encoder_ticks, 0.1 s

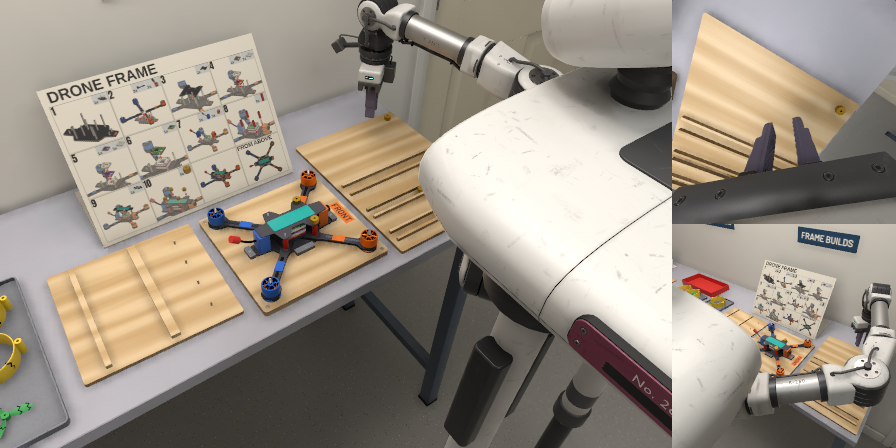R joints 58 98 -86 77 -83 96 -24, 805 -203 95, -1 0 -100, 68 -74 -1, 23. Torso joints 597. Base. Camera -48 486 800, 58 -41 -70, -56 -83 2
2712,3162,1068,2919,1103,3141,1777,23,597,0,0,2048

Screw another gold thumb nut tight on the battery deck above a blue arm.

2668,3154,1058,2750,1076,3142,1405,23,597,0,0,2048
